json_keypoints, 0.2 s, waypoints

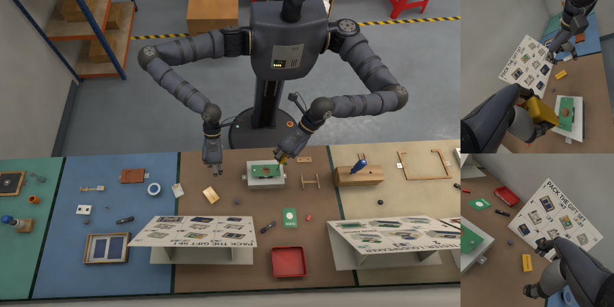R 514 -302 979, 2 -4 -100, 100 0 2, 70, tips 15 4 125, 24 89 126, 6 90 125, -10 40 67, -21 39 59. L 517 -51 1066, -1 -4 -100, -64 77 -2, 36, tips 14 -20 124, 24 -70 125, 7 -71 125, -10 -43 56, -22 -42 51. Base. Camera 936 -242 1961, -43 -1 -91, 4 100 -3
{"right": {"points": [512.5, -297.4, 1098.9, 469.3, -302.2, 978.3, 559.5, -302.0, 979.7], "thumb": [15.2, 4.3, 124.8], "index": [23.5, 89.4, 125.6], "middle": [6.1, 89.5, 125.2], "ring": [-9.6, 40.4, 66.6], "little": [-21.5, 39.0, 59.3]}, "left": {"points": [517.9, -46.5, 1185.8, 499.0, -29.6, 1065.2, 534.4, -72.5, 1066.5], "thumb": [14.3, -20.0, 123.9], "index": [23.7, -70.4, 125.4], "middle": [6.7, -70.7, 124.7], "ring": [-10.2, -43.3, 55.8], "little": [-22.2, -42.2, 50.6]}, "base": [0.0, 0.0, 0.000]}

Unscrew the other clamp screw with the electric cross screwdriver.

{"right": {"points": [514.6, -297.7, 1097.7, 471.1, -302.5, 977.2, 561.4, -302.3, 978.4], "thumb": [15.3, 4.2, 124.8], "index": [23.5, 89.6, 125.6], "middle": [6.1, 89.6, 125.6], "ring": [-9.5, 40.4, 66.2], "little": [-21.3, 39.0, 59.2]}, "left": {"points": [520.3, -46.1, 1172.8, 504.8, -33.9, 1052.7, 531.0, -65.6, 1053.1], "thumb": [18.9, -55.1, 112.1], "index": [22.0, -52.1, 119.6], "middle": [5.8, -52.8, 118.0], "ring": [-10.4, -43.2, 55.4], "little": [-21.8, -42.2, 50.7]}}
